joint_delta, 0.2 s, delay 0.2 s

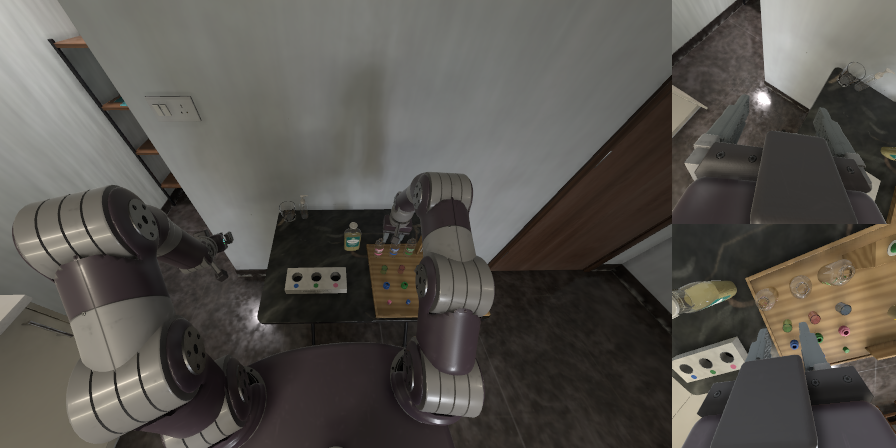R joints 11 42 19 81 1 30 1, 535 -280 186, 12 -2 -99, -23 -97 -1, 42. L joints 20 8 32 118 0 -26 0, 488 341 312, 71 25 -66, 34 -94 0, 94. Torso joints 762. Base. Head -6 49. Camera 21 -8 890, 66 -7 -75, -10 -100 0

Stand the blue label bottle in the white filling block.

R544608470386492515488500 L470575577445501271500500 B500500500
